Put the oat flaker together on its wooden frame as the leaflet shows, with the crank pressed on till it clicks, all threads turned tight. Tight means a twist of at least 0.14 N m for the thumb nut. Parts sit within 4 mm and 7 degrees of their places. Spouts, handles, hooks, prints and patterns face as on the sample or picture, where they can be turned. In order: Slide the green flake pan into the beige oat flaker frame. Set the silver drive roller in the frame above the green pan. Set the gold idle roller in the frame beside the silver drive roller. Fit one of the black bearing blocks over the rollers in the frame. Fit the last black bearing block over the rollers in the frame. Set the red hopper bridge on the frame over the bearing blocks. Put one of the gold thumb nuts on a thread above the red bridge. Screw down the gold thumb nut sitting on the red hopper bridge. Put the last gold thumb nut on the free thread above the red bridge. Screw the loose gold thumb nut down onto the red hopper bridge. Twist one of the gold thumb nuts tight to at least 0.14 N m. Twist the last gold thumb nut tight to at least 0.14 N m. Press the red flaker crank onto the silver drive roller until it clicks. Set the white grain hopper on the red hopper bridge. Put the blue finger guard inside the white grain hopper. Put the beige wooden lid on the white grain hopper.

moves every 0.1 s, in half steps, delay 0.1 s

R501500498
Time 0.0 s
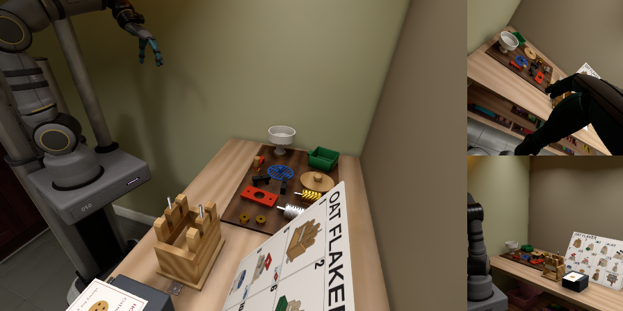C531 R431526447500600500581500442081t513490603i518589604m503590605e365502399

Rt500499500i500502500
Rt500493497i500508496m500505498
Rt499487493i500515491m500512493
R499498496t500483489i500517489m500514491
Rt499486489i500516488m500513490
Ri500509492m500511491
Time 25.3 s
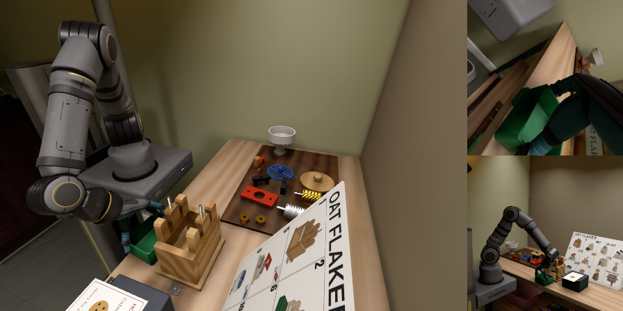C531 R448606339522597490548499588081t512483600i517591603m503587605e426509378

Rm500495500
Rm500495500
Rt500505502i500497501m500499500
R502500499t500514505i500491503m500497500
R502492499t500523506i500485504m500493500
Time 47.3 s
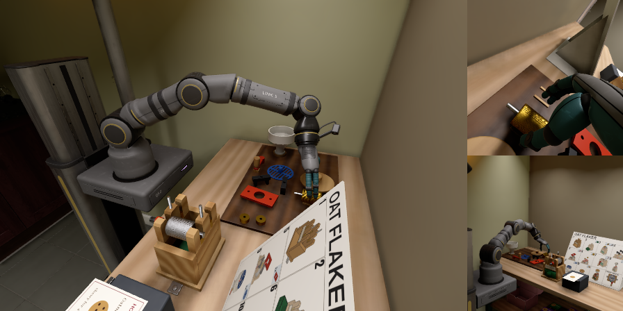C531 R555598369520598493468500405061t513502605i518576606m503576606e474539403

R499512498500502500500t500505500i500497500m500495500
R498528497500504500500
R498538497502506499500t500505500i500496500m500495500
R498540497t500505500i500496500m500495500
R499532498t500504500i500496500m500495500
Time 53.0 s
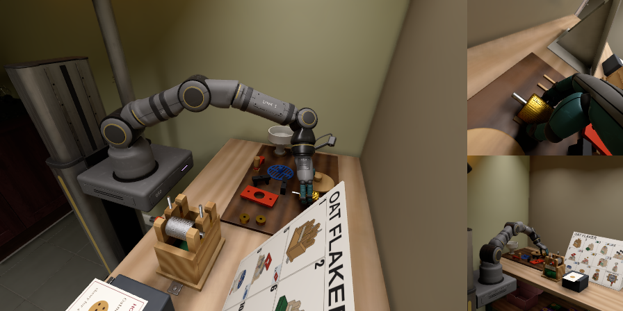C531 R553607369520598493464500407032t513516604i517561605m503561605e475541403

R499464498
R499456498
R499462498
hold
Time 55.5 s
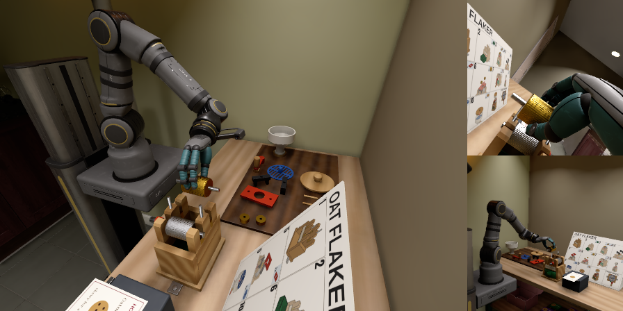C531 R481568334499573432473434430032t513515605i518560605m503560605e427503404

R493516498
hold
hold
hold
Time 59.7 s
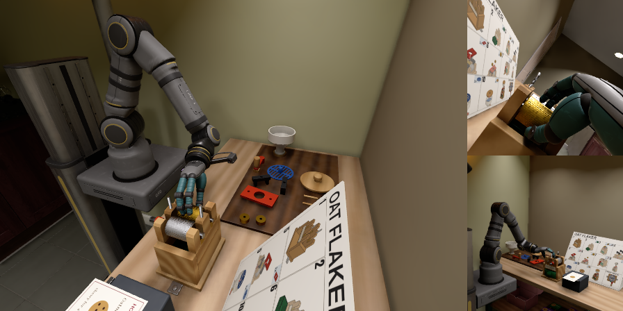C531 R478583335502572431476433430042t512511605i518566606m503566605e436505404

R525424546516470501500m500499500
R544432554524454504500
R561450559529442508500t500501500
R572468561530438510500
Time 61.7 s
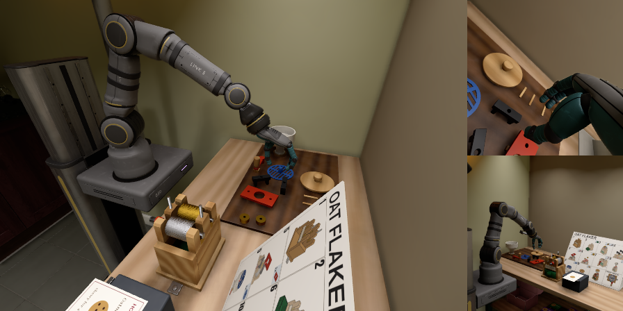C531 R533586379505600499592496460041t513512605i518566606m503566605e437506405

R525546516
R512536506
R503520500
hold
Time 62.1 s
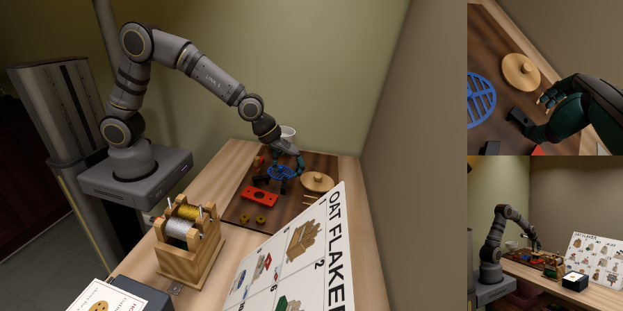C531 R538594383500600501595500469041t513512605i518566606m503566605e446509403

hold
R500500500
hold
R500502500t500503500i500496500m500497500
R499512498t500505500i500494500m500495500
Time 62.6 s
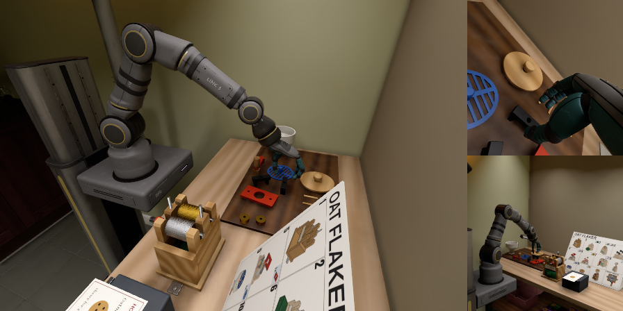C531 R538596383500600501595500469041t513512605i518566606m503566605e446510403

R499524498t500505500i500494500m500495500
R500536497t500505500i500494500m500495500
R500540497500498500500t500505500i500494500m500495500
R500534497t500505500i500493500m500495500
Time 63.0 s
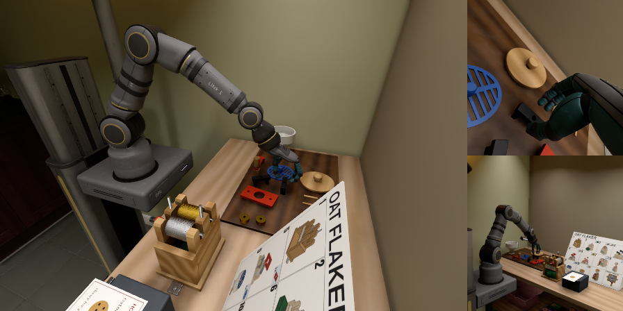C531 R538601383500600501595500469028t513518605i518558606m503560605e448511403

R499524498t500505500i500493500m500495500
Rt500505500i500493500m500494500
Rt500505500i500493500m500494500
Rt499505500i500493500m500494500
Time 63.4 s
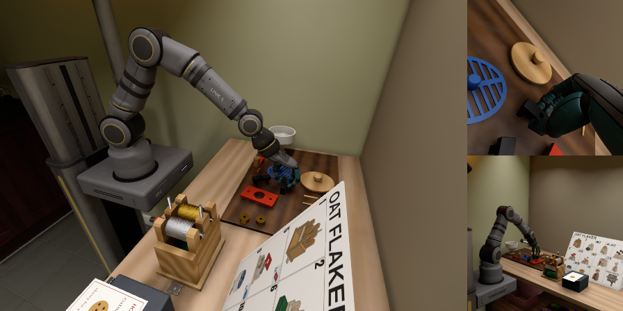C531 R538605383500600501595500470015t513524605i518550606m503553606e450512402

Rt499500500i500498499m500494500
Rm500496500
Rt501509498i499493498m500499499
R500492500t502516496i499490497m500499498
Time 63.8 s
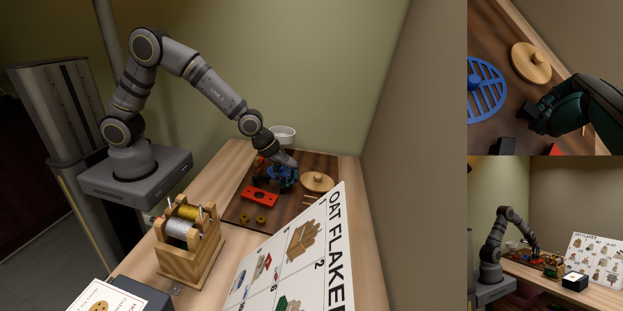C531 R538605383500600501595500470013t512523605i518548606m503548606e450512402

R500482500t502519494i499488496m500497497
R502468499t502517495m501496498
R500460497i499487495
R499470498
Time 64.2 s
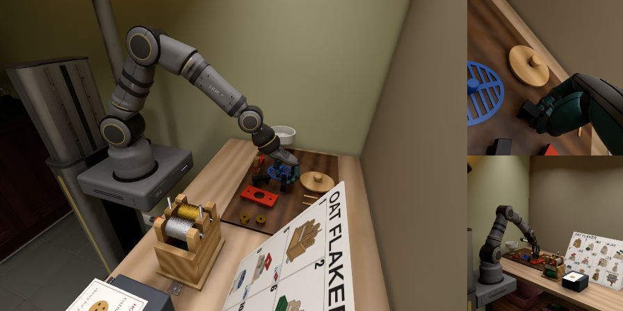C531 R538601383500600501595500470010t513525605i517547606m504549605e449511402

R499482498
hold
hold
hold
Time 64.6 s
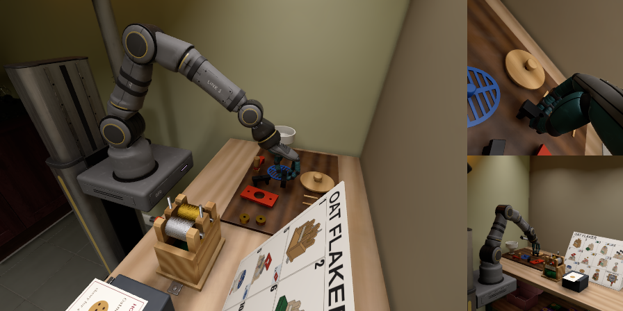C531 R538598383500600501595500470010t513525605i517547606m504549605e447510402

R491474489500502500500
R479446476
R459418453500504500500
R441406434500506500500
R426398418502506499500
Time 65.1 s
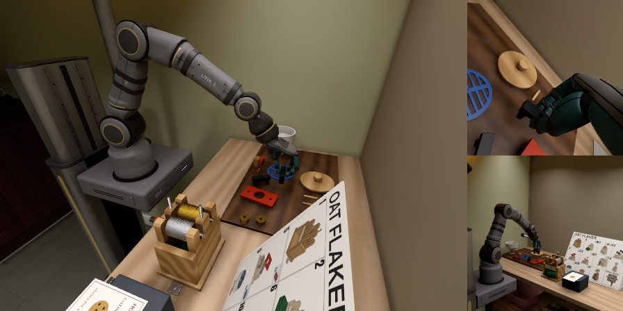C531 R535591379500600500595500469010t513525605i517547606m504549605e442507402

R415398406502506499500
R409402399502506499500
R405408394502506499500
R403414391502508499500
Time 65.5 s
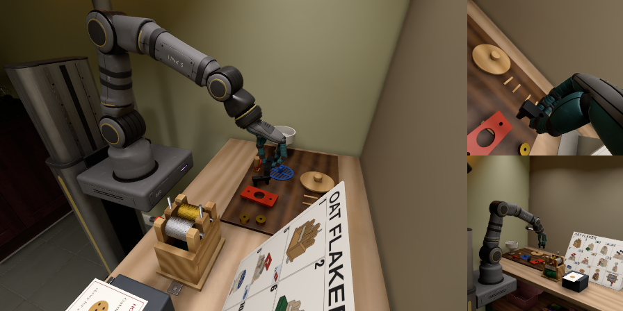C531 R521573364501600501594499465010t513525605i517547606m504549605e427503401

R399422389
R395436384501508502500
R394452382501508502500
R402484389503508500500
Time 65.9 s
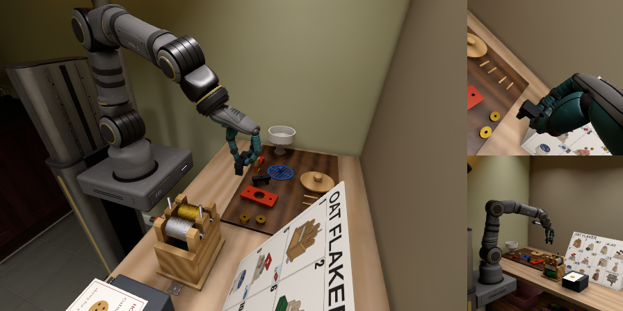C531 R503559344502600502592499461010t513525605i517547606m504549605e419502402

R413516403502506499500
R440544432
R465558459
R485554481
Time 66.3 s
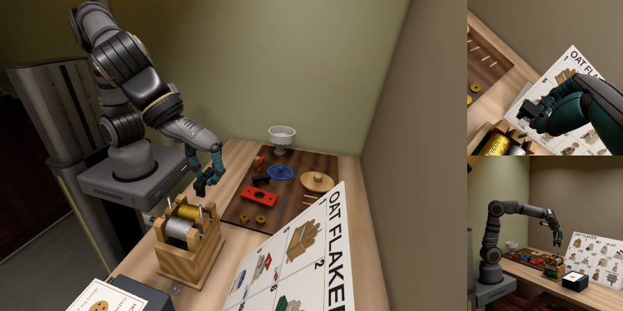C531 R487559327503600503591499458010t513525605i517547606m504549605e419502399

R495544494
R499526498
hold
hold
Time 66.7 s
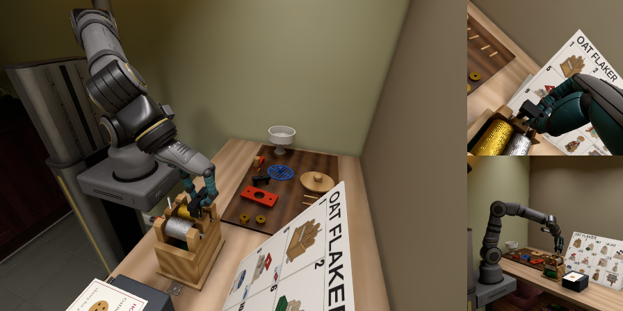C531 R485567325503600503590499457010t513525605i517547606m504549605e421502398

hold
hold
R502504499502498499500
R502508499
R502512499
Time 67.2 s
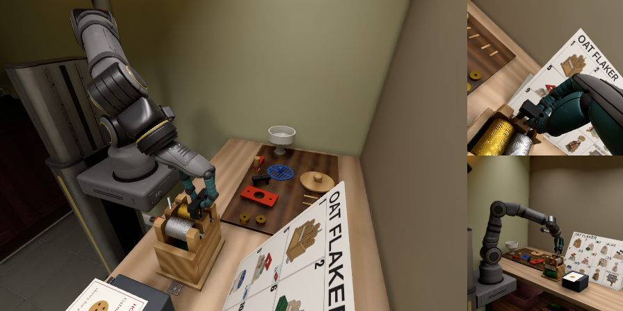C531 R485568325503600503591499458010t513525605i517547606m504549605e421502397

R500518500
R500524500
R500528500
R502530499
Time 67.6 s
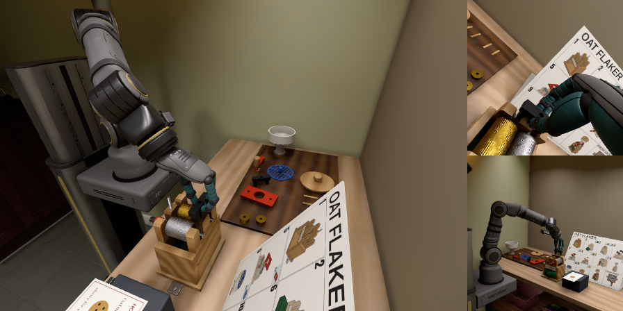C531 R485571325503600504591498458010t513525605i517547606m504549605e422503397

R502526499
R502522499
hold
R500506500
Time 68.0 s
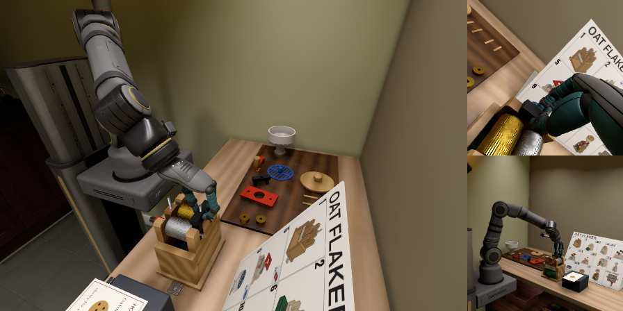C531 R485576325503600503591498458010t513525605i517547606m504549605e423503396

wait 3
Rt501508498i500494498m500498499
R502502499t500501500i500499500m500499500
Rt500499500i500501500m500501500
Rt500499500i500502500m500502500
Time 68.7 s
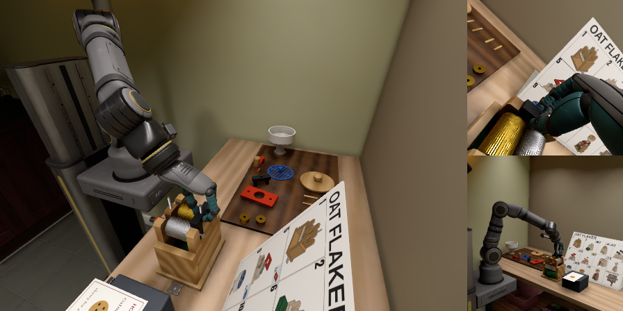C531 R485577325503600503591498458012t513524605i517548607m504549605e423503395

R500500500t500498500i500502500m500503500
R500494500t500498500i499503500m500503500
R500474500t500493499i500511499m500508500
R500454500500498500500t500489499i500515499m500513500
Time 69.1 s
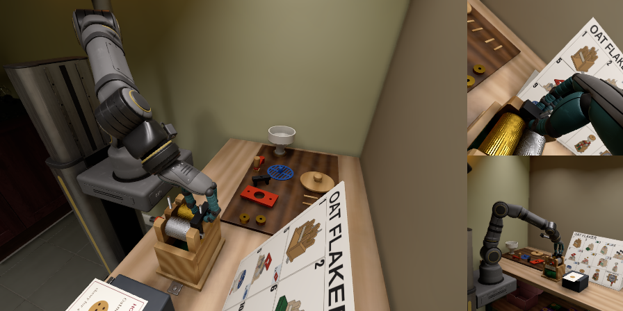C531 R485576325503600504591498458018t512522605i517551606m504553605e423503396

R505444506500488500500t500492499
R509448515500474500500t500497500
R519464531498454501500i501502500
R527482545498440501500
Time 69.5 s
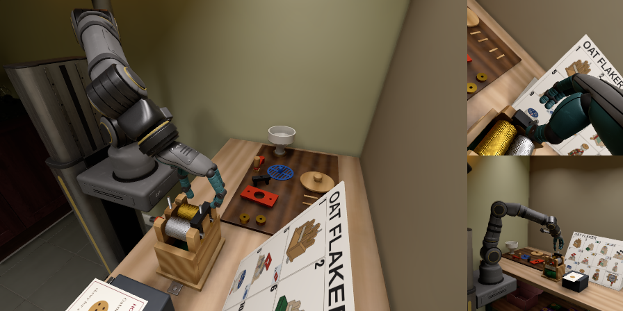C531 R486567327503600504594498467039t512513604i517565606m504565605e422503397

R534496557498430501500
R537504565500426500500
R541510569500426500500
R542516574500426500500
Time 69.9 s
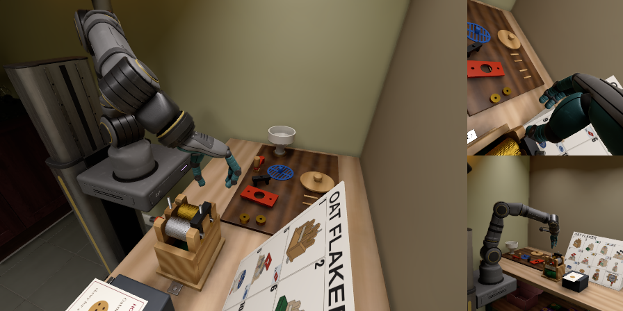C531 R492566337501600503600499509039t512514605i518565606m504565605e424503395

R543520575500426500500
R542524577500426500500
R544526577500426500500
R544528580499426498500
